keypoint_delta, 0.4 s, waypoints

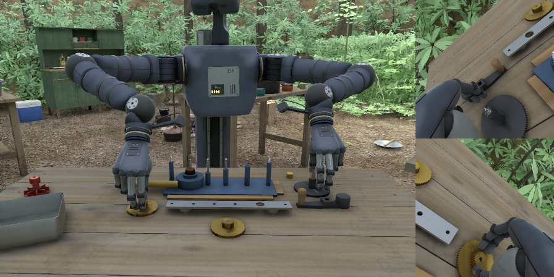R -158 335 665, 0 100 0, -4 0 -100, 26, tips 16 30 123, 23 72 125, 6 71 124, -10 40 64, -21 39 58. L 286 323 763, 0 100 1, 4 -1 100, 88, tips 15 5 124, 24 -98 125, 6 -98 125, -10 -40 66, -21 -39 60. Base. Camera 360, 0 27 96, 100 1 0

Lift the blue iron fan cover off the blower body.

R515438513482501511518501490t499489502i501502501m500503501r500500502l500500502 L357470508522500501479500498t500500500i500500500m500500500r500500500l500500500 B500500500
